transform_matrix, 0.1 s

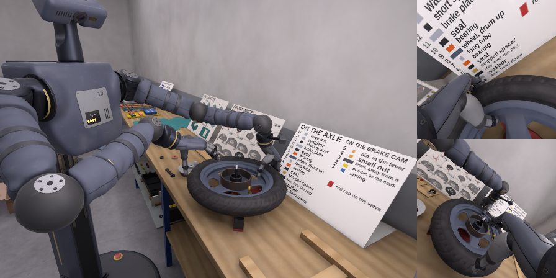R 451 84 185, 24 23 -94, 65 68 34, 96, tips 15 -11 124, 21 103 125, 4 105 126, -13 105 122, -28 103 103. L 666 290 74, -23 -26 -94, -66 -67 34, 63, tips 15 -6 124, 21 -83 125, 4 -84 125, -12 -85 122, -28 -82 109. Base. Camera 694 -568 523, -29 89 -34, 95 32 2
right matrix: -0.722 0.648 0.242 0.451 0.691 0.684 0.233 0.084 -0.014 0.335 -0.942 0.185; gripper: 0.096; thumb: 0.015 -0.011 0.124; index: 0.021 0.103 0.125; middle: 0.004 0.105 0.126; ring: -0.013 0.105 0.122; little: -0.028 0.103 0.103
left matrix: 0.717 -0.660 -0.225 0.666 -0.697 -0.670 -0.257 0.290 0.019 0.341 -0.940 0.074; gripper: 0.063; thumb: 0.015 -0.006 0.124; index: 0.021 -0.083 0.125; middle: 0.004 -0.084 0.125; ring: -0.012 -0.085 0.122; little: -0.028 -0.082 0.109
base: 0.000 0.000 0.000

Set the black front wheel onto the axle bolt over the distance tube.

right matrix: -0.723 0.648 0.241 0.451 0.691 0.684 0.233 0.084 -0.014 0.336 -0.942 0.185; thumb: 0.015 -0.011 0.123; index: 0.021 0.105 0.125; ring: -0.013 0.106 0.122; little: -0.027 0.103 0.103
left matrix: 0.718 -0.655 -0.233 0.664 -0.696 -0.670 -0.259 0.290 0.013 0.349 -0.937 0.070; gripper: 0.048; thumb: 0.015 -0.041 0.118; index: 0.020 -0.063 0.122; middle: 0.004 -0.072 0.123; ring: -0.012 -0.079 0.121; little: -0.027 -0.079 0.109
